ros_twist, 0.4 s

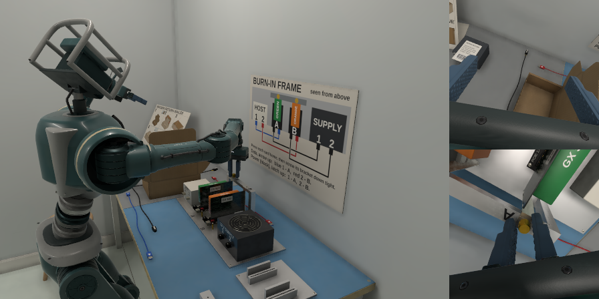R 581 -58 157, -1 -1 -100, -55 83 -1, 20. L 365 394 429, 86 2 -51, 3 -100 1, 110. Base. Camera -177 -1036 669, 56 77 -31, 81 -59 0

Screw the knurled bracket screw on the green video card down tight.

right_twist: {linear: {x: 0.001, y: 0.000, z: 0.000}, angular: {x: 0.00, y: 0.00, z: 0.01}}
right_gripper: {position: 0.001}
left_twist: {linear: {x: 0.000, y: 0.000, z: 0.000}, angular: {x: 0.00, y: 0.00, z: 0.00}}
left_gripper: {position: 0.110}
cmd_vel: {linear: {x: 0.000, y: 0.000}, angular: {z: 0.000}}
